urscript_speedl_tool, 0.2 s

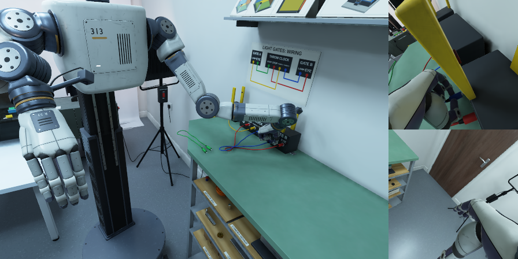R -228 284 338, 0 100 0, 67 0 -75, 96, tips 15 -12 123, 21 106 124, 4 106 125, -13 107 122, -28 104 102. L 389 516 916, 22 97 4, 53 -9 -84, 0, tips 19 -37 106, 19 -58 108, 7 -45 63, -10 -43 56, -22 -42 51. Base. Camera 546, 2 45 90, 100 -5 0

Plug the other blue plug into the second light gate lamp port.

speedl(in_tool([0.000, 0.000, 0.000, 0.00, 0.00, 0.00]), a=5) # right
rq_move(0) # right
set_thumb([0.000, 0.000, 0.000]) # right
set_index([0.000, 0.000, 0.000]) # right
set_middle([0.000, 0.000, 0.000]) # right
set_ring([0.000, 0.000, 0.000]) # right
set_little([0.000, 0.000, 0.000]) # right
speedl(in_tool([0.014, 0.004, 0.002, 0.01, 0.01, -0.05]), a=5) # left
rq_move(255) # left
set_thumb([0.000, 0.000, 0.000]) # left
set_index([0.000, 0.000, 0.000]) # left
set_middle([0.000, 0.000, 0.000]) # left
set_ring([0.000, 0.000, 0.000]) # left
set_little([0.000, 0.000, 0.000]) # left
set_base([0.000, 0.000, 0.00])
